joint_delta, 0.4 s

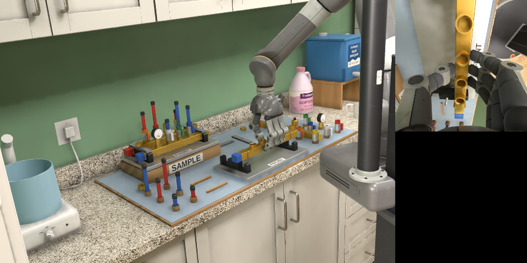R joints 16 17 53 125 -34 52 -169, 422 218 980, 3 1 -100, -91 -42 -3, 20, tips 0 -21 174, 30 22 178, 0 22 178, -30 22 178. Torso joints 752. Camera -887 789 1502, 92 -23 -31, -27 -96 -9

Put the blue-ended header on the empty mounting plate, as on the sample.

R496511496496494503498486t500526488i500483494m500482493r500482493
